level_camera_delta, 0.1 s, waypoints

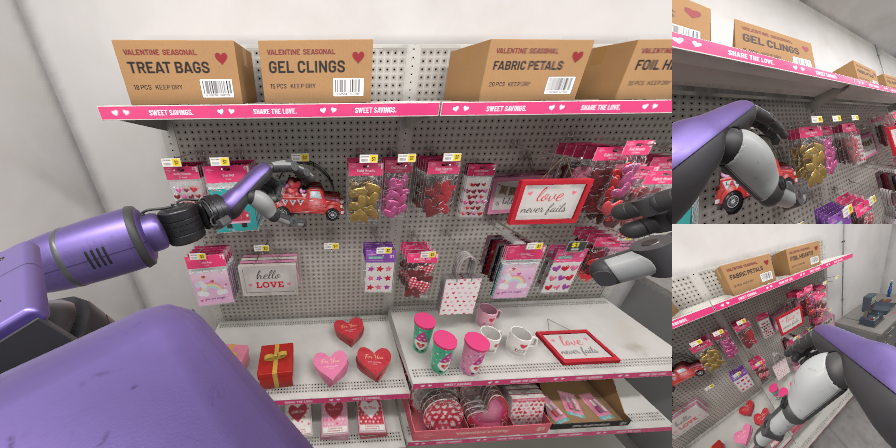R 355 157 281, -50 65 57, 76 1 65, 168, tips 26 -19 216, 37 182 218, 7 183 219, -22 184 213, -49 181 180. L -107 288 773, 76 49 43, -10 75 -66, 120, tips 27 -9 218, 41 -155 219, 11 -155 219, -17 -70 116, -38 -68 104. Camera 1817, 0 44 90, 100 1 0

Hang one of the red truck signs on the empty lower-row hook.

R501500500500500500500 L501517513500499501501t500500500i500500500m500500500r500500499l500500500
